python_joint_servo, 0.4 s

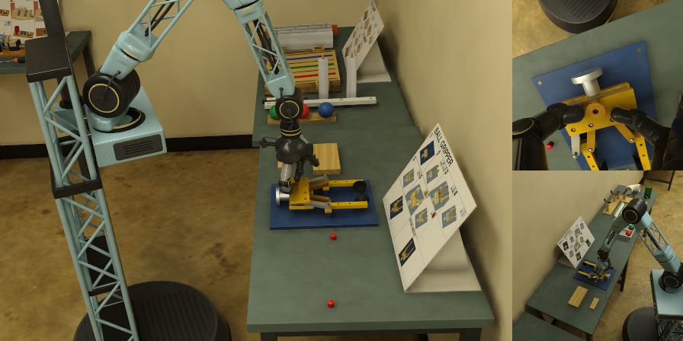R joints 28 37 2 125 -5 18 -70, 527 -233 78, 0 -1 -100, 67 74 0, 36, tips 0 -31 158, 30 124 157, 0 29 160, -30 125 157. Torso joints 617. Camera -23 -1739 1113, 24 82 -52, 95 -32 -7
arm.servo_j([0.490, 0.647, 0.033, 2.177, -0.080, 0.314, -1.227])
arm.gripper.move(0.036)
arm.move_thumb(0.000, -0.031, 0.158)
arm.move_index(0.030, 0.124, 0.157)
arm.move_middle(0.000, 0.029, 0.160)
arm.move_ring(-0.030, 0.125, 0.157)
torso.move(0.617)

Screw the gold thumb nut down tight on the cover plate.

arm.servo_j([0.660, 0.660, 0.232, 2.180, -0.447, 0.343, -1.841])
arm.move_thumb(0.000, -0.030, 0.157)
arm.move_index(0.030, 0.124, 0.158)
arm.move_ring(-0.030, 0.124, 0.157)
